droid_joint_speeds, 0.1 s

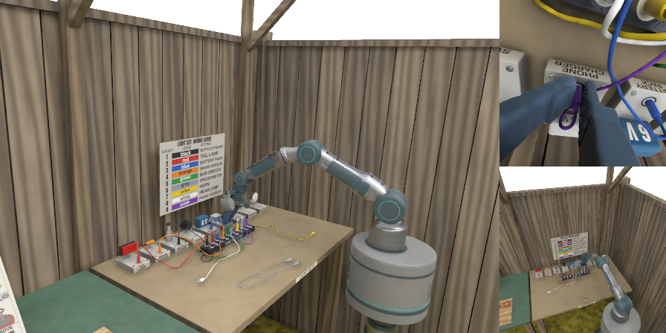R joints -3 58 66 7 37 4, 812 59 885, 33 9 -94, 9 99 12, 10. Torso joints 188. Base. Camera -178 1619 1619, 47 -85 -23, -87 -49 5

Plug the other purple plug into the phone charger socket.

[0.00, -0.01, 0.02, 0.00, -0.01, 0.00, 0.77, 0.001, 0.000, 0.000, 0.00]
